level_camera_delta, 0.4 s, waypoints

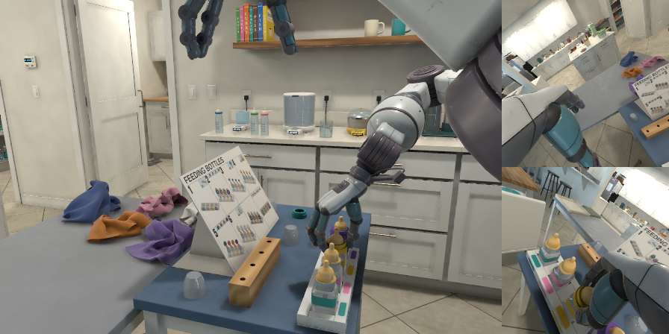R 207 434 894, 1 100 -1, -98 1 -19, 47, tips 21 24 153, 30 91 154, 5 91 154. L -12 -33 602, 0 100 0, 96 0 -29, 119, tips 22 14 152, 30 -130 154, 6 -130 154. Base. Camera 535, 0 25 97, 100 2 0

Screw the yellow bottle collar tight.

R498501500501565501485t504523495i500486497m501492498 L499500500 B500500500
